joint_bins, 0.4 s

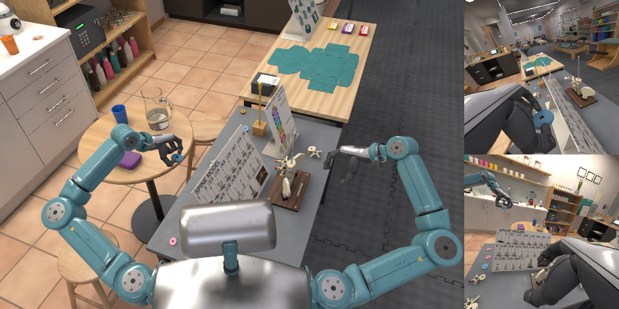R joints 114 73 -75 90 128 -79 -3, 489 -311 1117, -21 43 -88, 82 57 8, 58, tips 15 10 124, 24 83 125, 6 84 125. L joints 116 59 -79 98 105 -68 34, 550 217 1109, -12 -42 -90, -96 27 0, 17, tips 17 -25 106, 17 -69 107, 6 -45 63. Torso joints 219. Base. Camera -289 -52 1988, 70 7 -71, 6 -100 -4

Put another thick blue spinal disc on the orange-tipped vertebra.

128 127 128 128 127 128 129 156 128 128 128 128 128 128 128 128 128 127 128 128 127 129 128 127 3 128 128 128 128 128 128 128 128 128 128 91 52 152
